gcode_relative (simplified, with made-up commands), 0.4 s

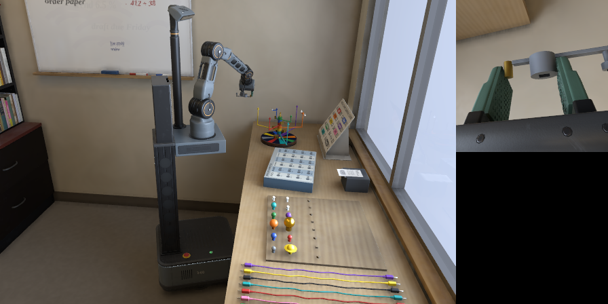R 414 323 281, 20 49 -85, -93 38 -1, 51. Base. Camera -213 -1970 896, 19 89 -40, 98 -21 1

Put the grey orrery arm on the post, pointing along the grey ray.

G91 G1 X0.0 Y0.0 Z0.0 A0.0 B0.0 C0.0 S40.8
M100 (base) 41.7 -3.7 -10.4
